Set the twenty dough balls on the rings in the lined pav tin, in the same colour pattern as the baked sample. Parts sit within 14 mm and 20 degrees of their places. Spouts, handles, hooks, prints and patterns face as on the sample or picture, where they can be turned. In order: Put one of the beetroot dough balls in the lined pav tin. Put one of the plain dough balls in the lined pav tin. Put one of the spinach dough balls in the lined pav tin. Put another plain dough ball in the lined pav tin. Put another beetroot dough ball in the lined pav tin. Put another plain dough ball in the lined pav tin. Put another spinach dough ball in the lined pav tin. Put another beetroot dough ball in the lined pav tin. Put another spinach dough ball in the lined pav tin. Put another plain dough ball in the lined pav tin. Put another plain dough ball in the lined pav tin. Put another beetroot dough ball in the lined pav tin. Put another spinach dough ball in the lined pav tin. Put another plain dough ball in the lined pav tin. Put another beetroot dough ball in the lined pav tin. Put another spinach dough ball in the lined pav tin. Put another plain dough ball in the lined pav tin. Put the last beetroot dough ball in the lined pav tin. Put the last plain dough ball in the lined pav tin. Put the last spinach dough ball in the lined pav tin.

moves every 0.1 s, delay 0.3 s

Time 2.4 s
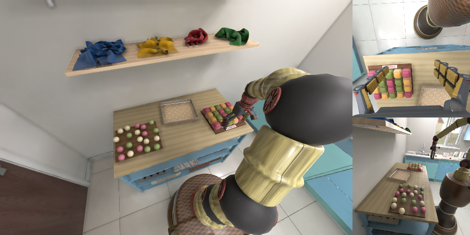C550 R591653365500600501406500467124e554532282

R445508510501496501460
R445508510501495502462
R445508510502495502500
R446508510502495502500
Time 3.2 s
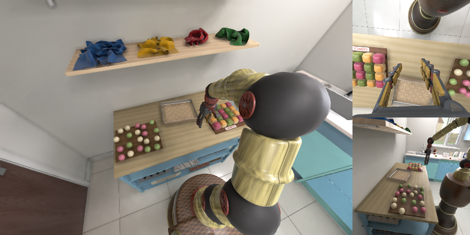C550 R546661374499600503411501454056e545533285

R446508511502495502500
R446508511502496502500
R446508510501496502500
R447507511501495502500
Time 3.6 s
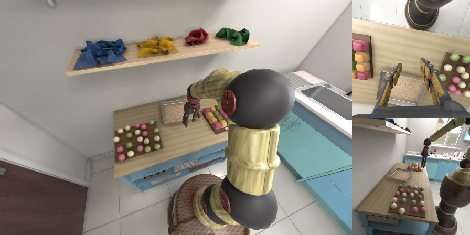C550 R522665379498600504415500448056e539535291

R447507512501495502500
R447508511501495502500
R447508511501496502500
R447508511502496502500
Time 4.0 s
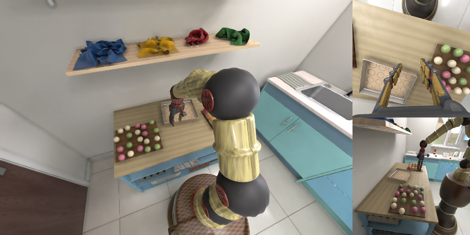C550 R498669383497600505418500442056e531539298

R447508511502495502500
R447508511501495502500
R447508512501495502500
R447508512501496502500
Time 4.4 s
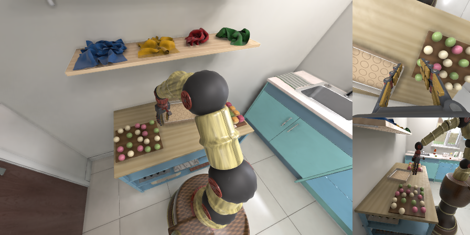C550 R475673388496600506422500437056e520544306

R447508511501496502500
R448508511501495502500
R448509511502495502500
R449512512502495502500
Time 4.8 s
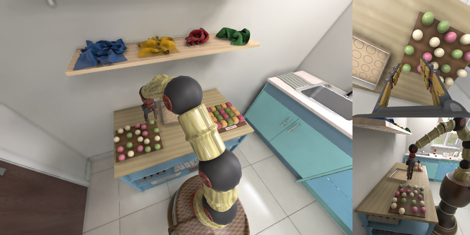C550 R451677393494600506427500432056e508552313

R451516511501496502500
R463519508501496502500
R477519505
R489512503501498501500
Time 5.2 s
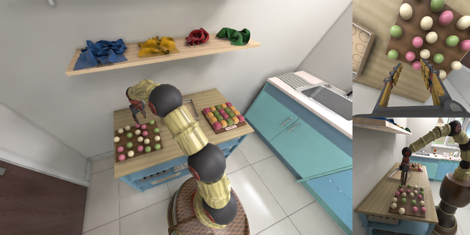C550 R428682398492599507432500427056e495563320

R498504501501499501500
R502500500
hold
hold
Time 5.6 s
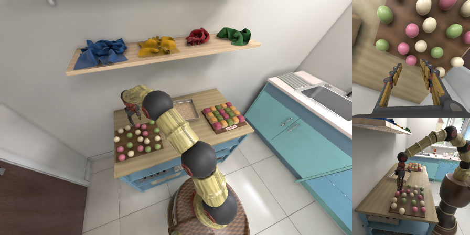C550 R419690400492599508435500424056e488572324

hold
hold
hold
R503496499
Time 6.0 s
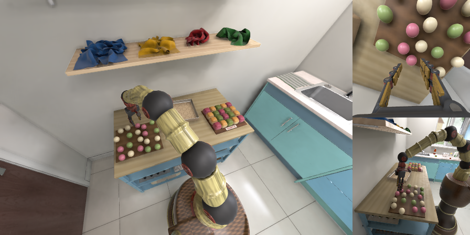C550 R419690400491599508435500424056e487572324

hold
R502497499
hold
hold
R497500502
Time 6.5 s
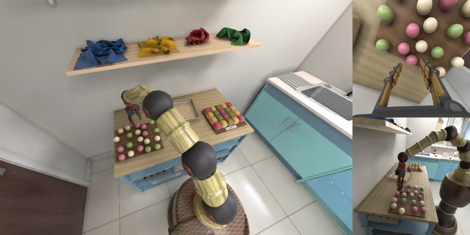C550 R419690400491599508435500424056e488572324

R493504504
R494515504
R497524503
R500532500
R501532500
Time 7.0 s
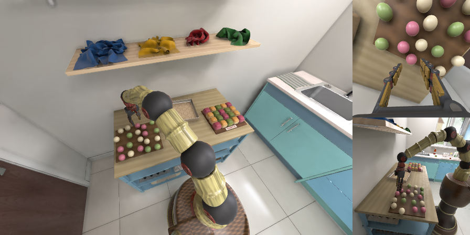C550 R417691401491599508435500424056e486574325

R502524499
R502513499
hold
hold
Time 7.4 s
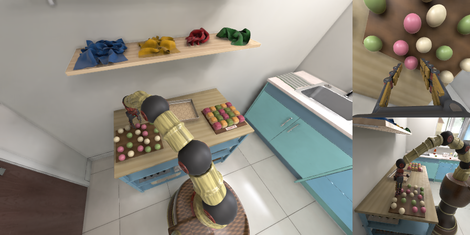C550 R416704402491599508435500424056e483582328

R501497499
R501499499500500500489
hold
hold
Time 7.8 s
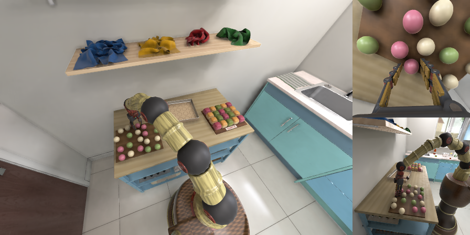C550 R417708402491599508435500424056e483584329

hold
hold
hold
R501497499500500501497
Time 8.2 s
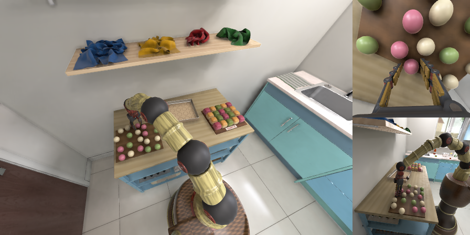C550 R416708402491599508435500424054e482584329

hold
R502498499500500500500
hold
hold
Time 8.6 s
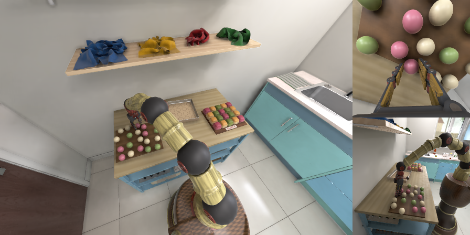C550 R416708402491599508435500424044e483584329

hold
hold
hold
R501489500
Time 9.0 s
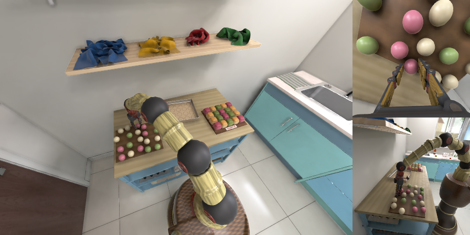C550 R417708402491599508435500424043e483584329

R502480500
R506472503
R514471506500499500500
R527476516500499501500
R540486524501498501500
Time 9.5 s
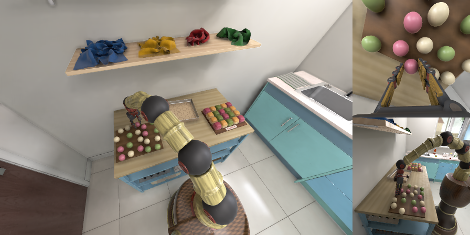C550 R417703402491599508435500424042e484582328

R547494527501498501500
R547497528501498501500
R546498527501498501500
R546498527501497501500
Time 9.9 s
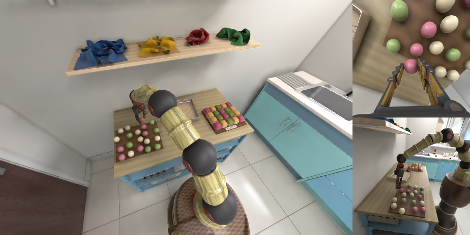C550 R430695410489599509436500423042e491576330

R547497527
R547498527501498500500
R546498527501498501500
R546498527501498501500
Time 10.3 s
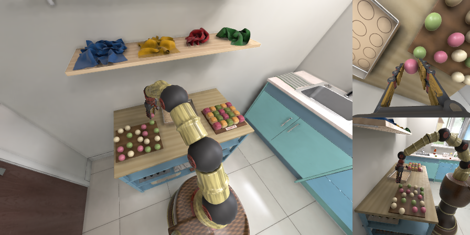C550 R449695423487599509439499420042e501575335

R546497527501498501500
R546498527501498501500
R547499527501498500500
R547498527501497500500
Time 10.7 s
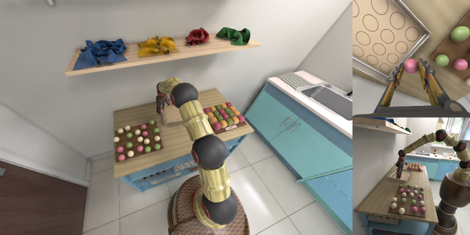C550 R469695435485598509442499419042e511576341

R546498527502497501500
R546498527502498501500
R546498527501498501500
R546498527501498501500
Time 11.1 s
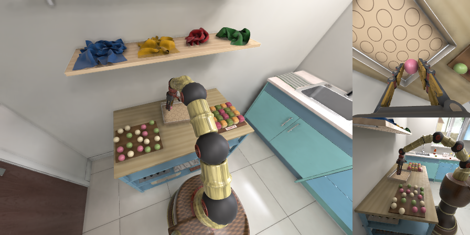C550 R489695447484598510445499416042e521580347

R546499527501498501500
R546499527501498501500
R545499527502498501500
R543500526502498501500
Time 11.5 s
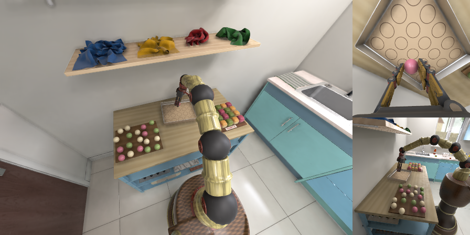C550 R509695460482598510448499414042e532587354

R536502521
R527504515501499500500
R515503507
R505501501
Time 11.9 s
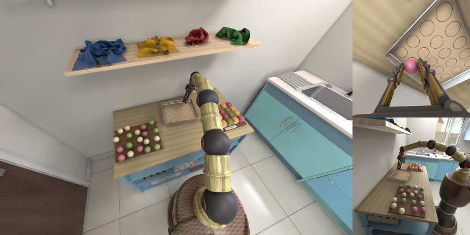C550 R528696472480597510451499413042e542600361

hold
hold
hold
hold
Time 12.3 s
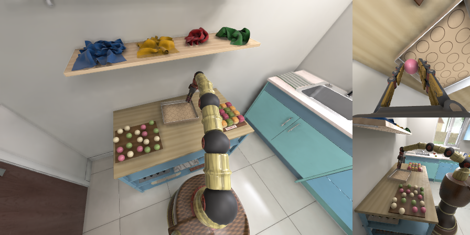C551 R534698475479597511452499412042e546608364

R499499497
R498499496
R497498496
hold
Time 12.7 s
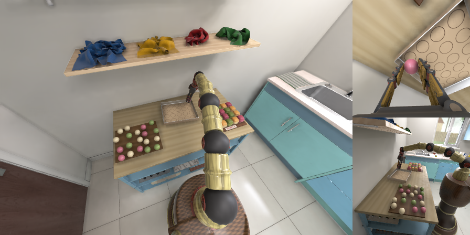C551 R534698475480597511452500413042e546608364

hold
R500498498
R500501498
R499510499
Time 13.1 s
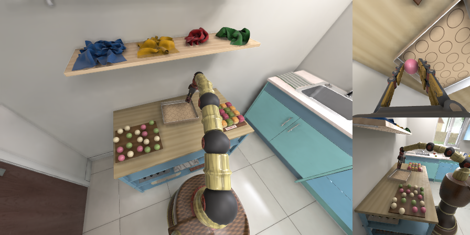C550 R533698475480597511452500413042e546607364

R499519499
R499523499
R499520498
R499513497
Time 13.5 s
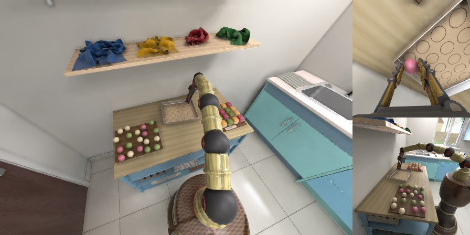C550 R533702475480597511452500413042e546609365

R499505497501500500508
hold
hold
R500498498
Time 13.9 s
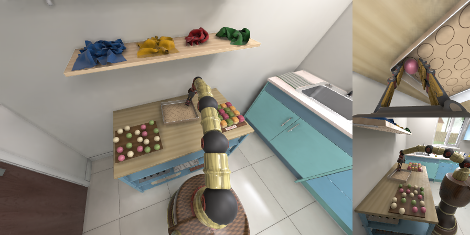C551 R533710475480597511452500413042e546614365

hold
hold
hold
hold
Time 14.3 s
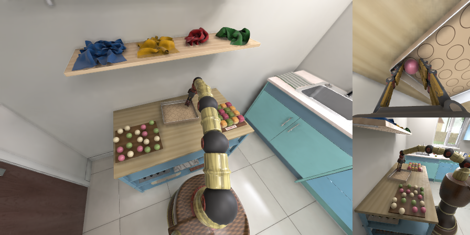C550 R533710475480597511452500413050e546614365

R499489498
R499480497
R497470494
R493468487499501500505
R484473477499501499500
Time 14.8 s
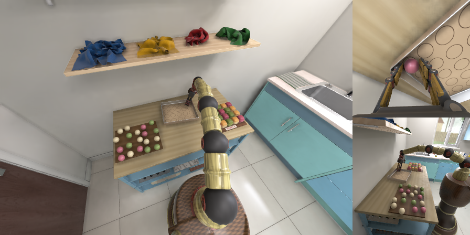C551 R533708475479597511452500413050e546614365

R477483466499502499500
R472490458499502499500
R470493455499502498500
R470497454499502498500
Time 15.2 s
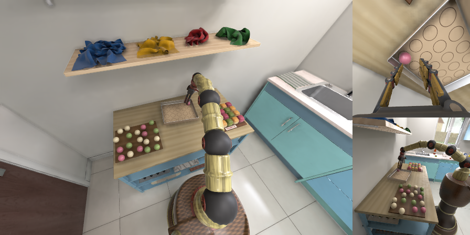C551 R528697468480597511450500413050e543600361

R470498454499503499500
R470498454498503499500
R469497454498502499500
R469498454498502499500
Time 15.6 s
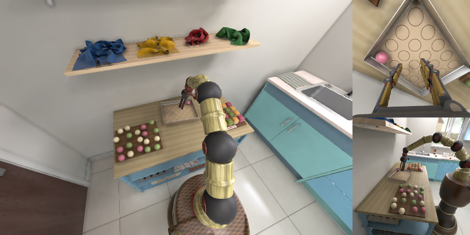C550 R516695450483598512447501415055e537581350

R470498454498502499500
R471498455498502499500
R471498455499503499500
R471499455
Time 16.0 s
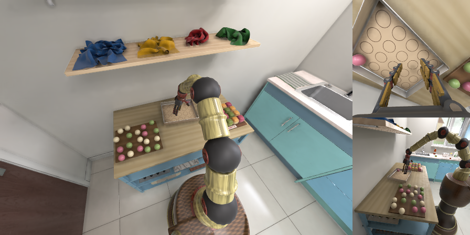C550 R503695430485598511444501417055e530569339

R470498455498502500500
R471498455498503499500
R471498455498502499500
R471499454498502499500
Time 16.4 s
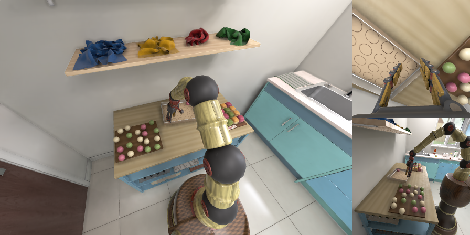C550 R489695411487599511441501419055e523560328

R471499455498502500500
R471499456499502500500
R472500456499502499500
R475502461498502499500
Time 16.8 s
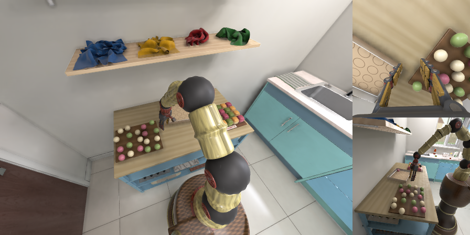C550 R476695391489599509438501422055e517555317

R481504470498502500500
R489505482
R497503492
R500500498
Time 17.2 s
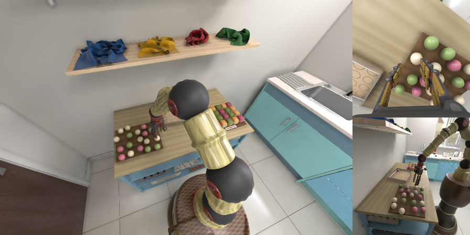C550 R464697374491599509435501424055e511552309

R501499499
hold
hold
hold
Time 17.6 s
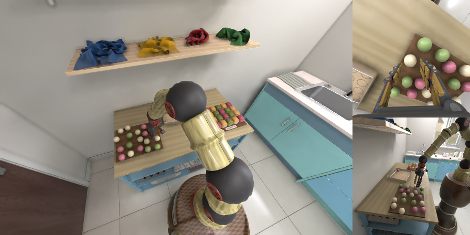C550 R462698370491599508435500424055e509552307

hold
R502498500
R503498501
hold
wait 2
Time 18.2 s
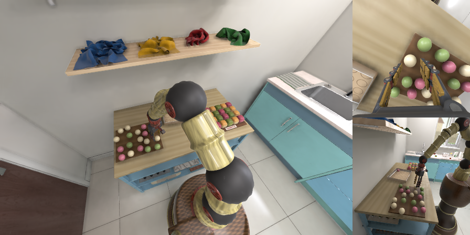C550 R462698370491599508435500424055e510552308

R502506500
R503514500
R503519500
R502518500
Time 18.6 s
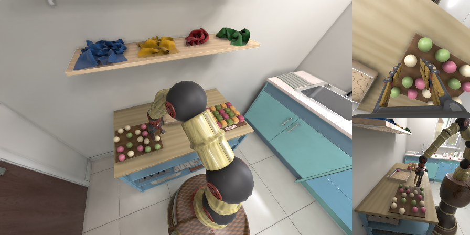C550 R462699371491599508435500424055e510552308

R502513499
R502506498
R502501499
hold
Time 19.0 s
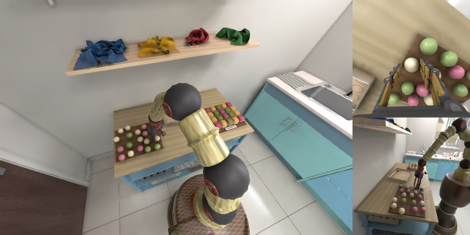C550 R463706371491599508435500424055e507556311

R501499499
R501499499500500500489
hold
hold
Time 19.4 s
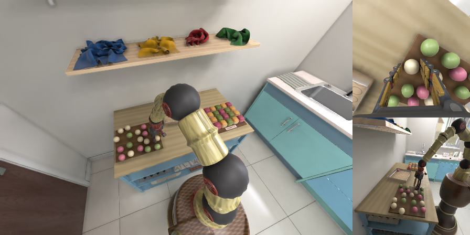C550 R463708371491599508435500424055e507557312

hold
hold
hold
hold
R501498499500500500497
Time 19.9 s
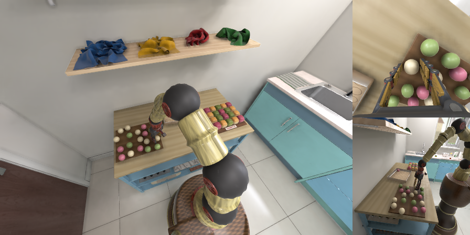C550 R463709371491599508435500424052e507557312

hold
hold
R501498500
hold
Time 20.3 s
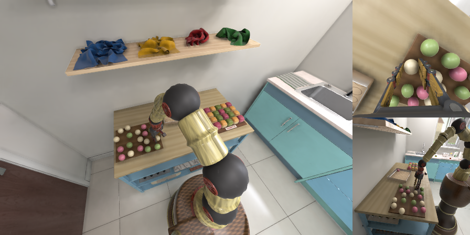C550 R463708371491599508435500424044e507557312

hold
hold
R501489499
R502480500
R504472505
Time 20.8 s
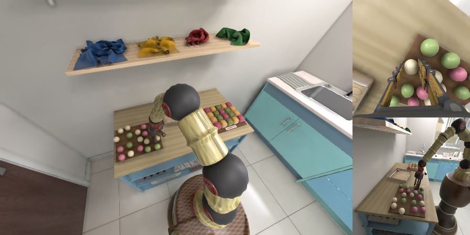C550 R463708371491599508435500424042e507557312

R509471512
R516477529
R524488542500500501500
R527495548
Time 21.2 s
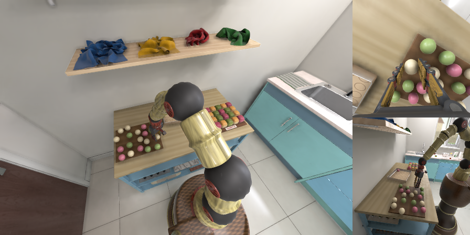C550 R464702372491599508435500424042e509554310

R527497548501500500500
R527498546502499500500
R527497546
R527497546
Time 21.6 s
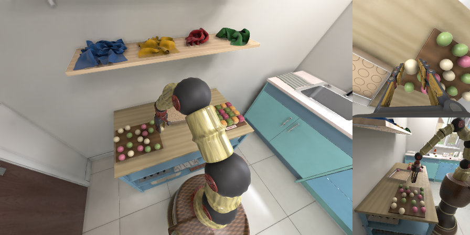C550 R472696388490599507435499424042e515554316

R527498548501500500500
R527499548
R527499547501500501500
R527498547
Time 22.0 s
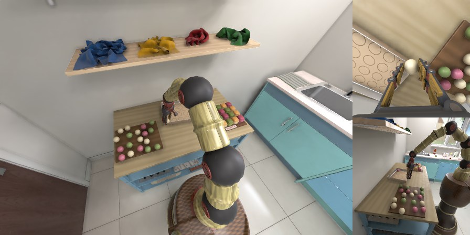C550 R484695409489599508435499424042e519560327

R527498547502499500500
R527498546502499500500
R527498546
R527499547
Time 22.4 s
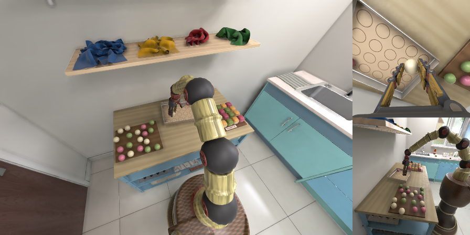C550 R495695430488599508436499423042e524569338

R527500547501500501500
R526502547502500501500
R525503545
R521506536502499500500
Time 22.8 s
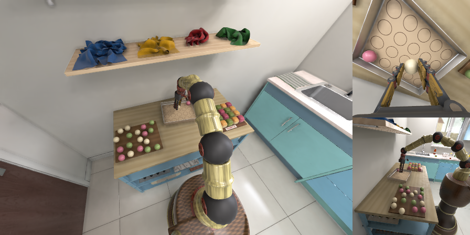C550 R506695451488599509436499423042e530582350

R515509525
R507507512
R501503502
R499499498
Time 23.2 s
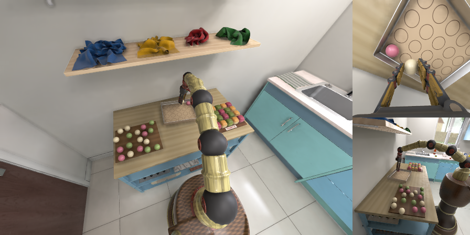C551 R517698470487599509437499422042e535602361

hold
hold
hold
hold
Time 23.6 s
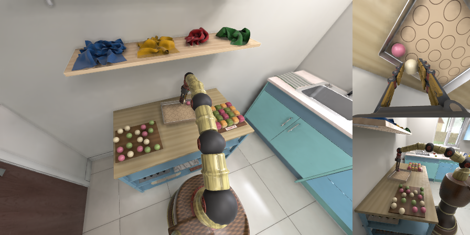C551 R519700474487599510437500422042e536608364

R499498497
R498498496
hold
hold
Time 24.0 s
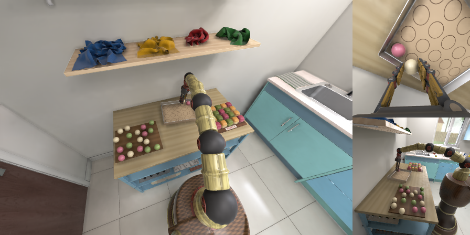C551 R519701474487599510437500422042e536608364

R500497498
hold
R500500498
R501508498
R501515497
